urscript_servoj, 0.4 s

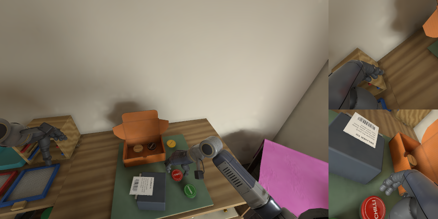R joints 62 40 -76 103 61 -77 -33, 441 -142 54, 0 0 -100, 49 87 0, 63, tips 15 8 124, 24 86 125, 7 86 126, -10 40 66, -21 39 59. L joints 58 64 -48 101 51 -97 16, 516 328 239, 0 0 -100, -100 0 0, 96, tips 15 12 123, 21 -106 124, 4 -106 125, -13 -107 122, -28 -104 102. Torso joints 614. Base. Camera 120 -17 644, 81 -16 -56, -19 -98 0
servoj([1.0796, 0.6938, -1.3347, 1.8040, 1.0684, -1.3518, -0.5757]) # right
rq_move(88) # right
set_thumb([0.015, 0.008, 0.124]) # right
set_index([0.024, 0.086, 0.125]) # right
set_middle([0.007, 0.086, 0.126]) # right
set_ring([-0.010, 0.040, 0.066]) # right
set_little([-0.021, 0.039, 0.059]) # right
servoj([1.0100, 1.1097, -0.8347, 1.7554, 0.8836, -1.6957, 0.2850]) # left
rq_move(0) # left
set_thumb([0.015, 0.012, 0.123]) # left
set_index([0.021, -0.106, 0.124]) # left
set_middle([0.004, -0.106, 0.125]) # left
set_ring([-0.013, -0.107, 0.122]) # left
set_little([-0.028, -0.104, 0.102]) # left
set_torso([0.614])
set_base([0.000, 0.000, 0.0000])

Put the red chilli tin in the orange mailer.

servoj([1.1158, 0.6318, -1.3843, 1.7582, 1.0263, -1.3033, -0.6421]) # right
rq_move(62) # right
set_thumb([0.015, 0.003, 0.124]) # right
set_index([0.023, 0.091, 0.125]) # right
set_middle([0.007, 0.091, 0.126]) # right
set_little([-0.022, 0.040, 0.059]) # right
